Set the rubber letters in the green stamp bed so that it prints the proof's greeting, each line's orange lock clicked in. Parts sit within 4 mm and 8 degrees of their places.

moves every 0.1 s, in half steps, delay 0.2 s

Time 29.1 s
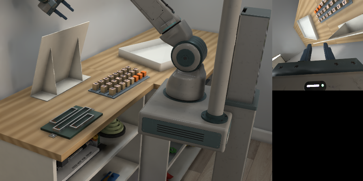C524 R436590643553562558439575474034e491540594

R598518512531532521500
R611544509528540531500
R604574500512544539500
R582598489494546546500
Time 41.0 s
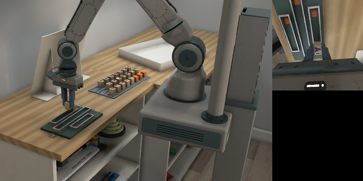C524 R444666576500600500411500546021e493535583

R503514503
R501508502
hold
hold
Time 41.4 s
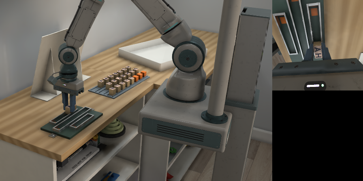C524 R445671577499600500411499545021e490537584

R501502502500500500513
hold
hold
hold
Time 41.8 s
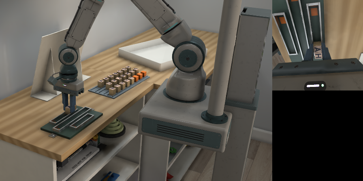C524 R445671577499600500411499545033e490538584

R499482498
R500452500
R511432522
R533432561
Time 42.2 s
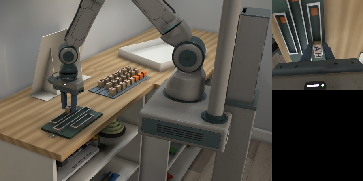C524 R445669577499600500411499545034e491537584

R551450596
R562474612500502500500
R566490617
R566498620500502500500
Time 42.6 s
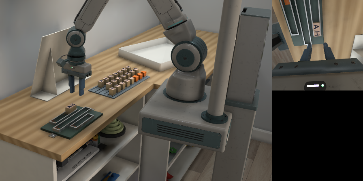C524 R452657591499600500411499546034e503528590

R565498622
R567500621499504498500
R566500620
R566500620502502499500
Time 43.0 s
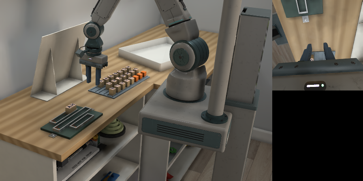C524 R466656616499600500412499547034e514525602

R564500621503502500500
R564500621
R564500621500504500500
R564498621
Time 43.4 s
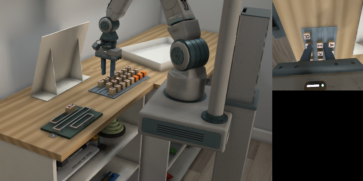C524 R480656642499600501413499549034e523526613

R566500620
R566500620502502499500
R561508614
R555520600500502500500
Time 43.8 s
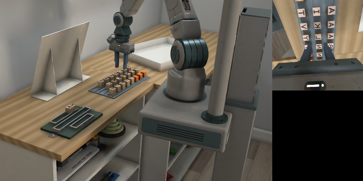C524 R494656667500600500413500550034e533530625

R540530573
R523536543
R510532518
hold
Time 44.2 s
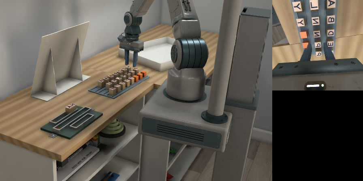C524 R505661686500600500414500551034e539537636

hold
hold
hold
hold
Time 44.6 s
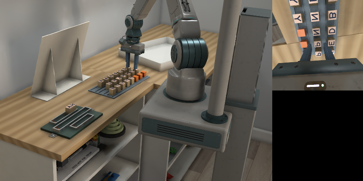C524 R505664687500600500414500551034e539540639

R500514500500502500500
R501528502
R501536502500502500500e483518511
R501532502e483516511
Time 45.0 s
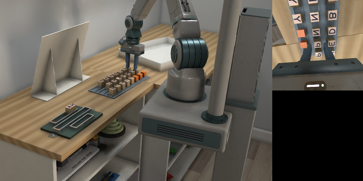C524 R505666687500600500414500552034e539540639

R502524499e491512508
R500514500502500499479e497508505
R500506500e498502501
hold
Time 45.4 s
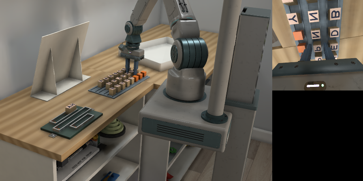C524 R506672688500600500415500552034e536544642

hold
R502496499
R502470499
R498442494500500500490
R483424470
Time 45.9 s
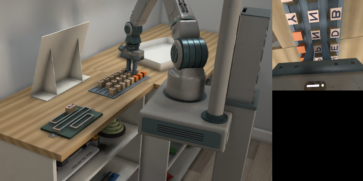C524 R505672687500600501415500552021e536544642

R466424440
R450448412500498500500
R443474394
R438492385498498501500
